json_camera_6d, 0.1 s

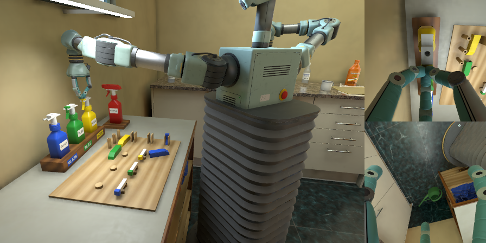R 486 -295 1291, -2 93 36, -86 17 -48, 142, tips 0 -82 147, 71 41 147, -71 41 147. L -474 -123 1005, -3 93 36, 92 -12 38, 0, tips 0 7 147, 5 -3 147, -7 -3 148. Base. Camera 494, 2 -93 -36
{"right": {"position": [0.486, -0.295, 1.291], "rotation": [0.509, 0.320, -0.799, -0.861, 0.168, -0.481], "gripper": 0.142, "thumb": [0.000, -0.082, 0.147], "index": [0.071, 0.041, 0.147], "middle": [-0.071, 0.041, 0.147]}, "left": {"position": [-0.474, -0.123, 1.005], "rotation": [-0.398, -0.341, 0.851, 0.917, -0.121, 0.380], "gripper": 0.000, "thumb": [0.000, 0.007, 0.147], "index": [0.005, -0.003, 0.147], "middle": [-0.007, -0.003, 0.148]}, "base": [0.000, 0.000, 0.000]}

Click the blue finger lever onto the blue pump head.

{"right": {"position": [0.488, -0.294, 1.290], "rotation": [0.509, 0.321, -0.799, -0.861, 0.166, -0.482], "gripper": 0.142, "thumb": [0.000, -0.082, 0.147], "index": [0.071, 0.041, 0.147], "middle": [-0.071, 0.041, 0.147]}, "left": {"position": [-0.472, -0.125, 1.003], "rotation": [-0.398, -0.342, 0.851, 0.917, -0.121, 0.380], "gripper": 0.000, "thumb": [0.000, -0.002, 0.142], "index": [-0.008, 0.005, 0.139], "middle": [0.008, 0.005, 0.139]}, "base": [0.000, 0.000, 0.000]}
